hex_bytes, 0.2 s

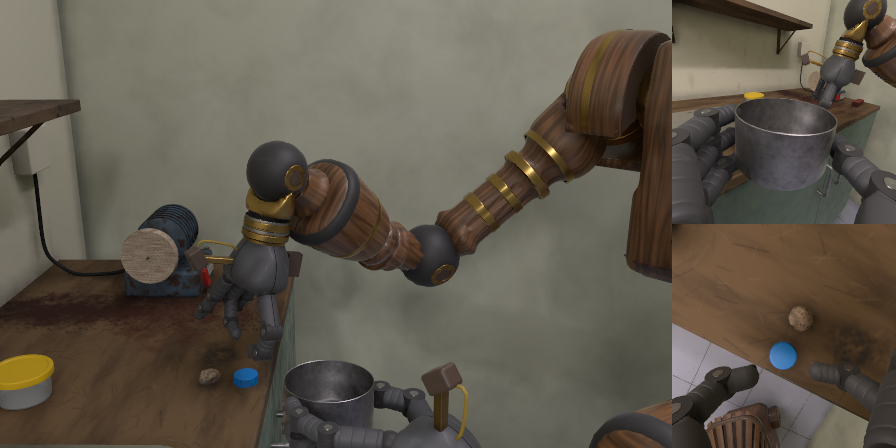R -121 398 793, -21 97 -10, -53 -3 85, 41, tips 0 -30 129, 23 100 131, 0 28 130, -23 102 130. L -3 341 551, -74 -3 67, 67 0 74, 78, tips 0 47 145, 23 -47 146, 0 -48 146, -23 -39 146. Camera 1228, 0 28 96, 100 1 0

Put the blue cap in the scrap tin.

7D77FD8B57D87C186AAC4800800800800800800800800800800800800800800800800800800816800800800800800800800800800800800800
